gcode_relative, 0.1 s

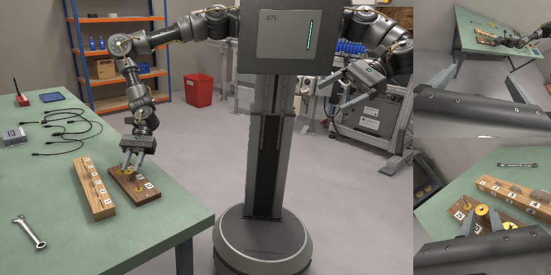R 517 -488 903, 88 -1 -47, -2 -100 0, 29. L 437 103 1143, 17 -85 -50, -90 -34 27, 110. Camera 1251 -149 1375, -90 -12 -42, -13 99 0

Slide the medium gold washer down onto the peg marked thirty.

T1 G91 G1 X-0.6 Y0.0 Z-3.0 A-0.2 B3.8 C0.0 S23.1
